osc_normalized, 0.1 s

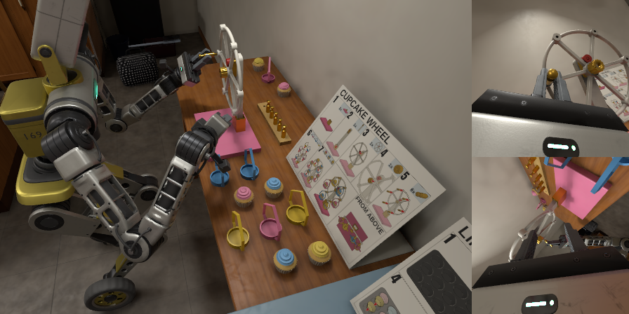R 435 -212 206, 50 77 -41, -65 1 -76, 55. L 475 119 256, 65 -37 66, -3 -88 -47, 14. Base. Camera 274 -897 768, 21 69 -70, 96 -29 0

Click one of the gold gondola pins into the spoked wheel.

[0.000, 0.000, 0.000, 0.000, 0.000, 0.000, 0.00, 0.017, 0.001, 0.002, 0.000, 0.000, 0.000, 0.99, 0.000, 0.000, 0.000]
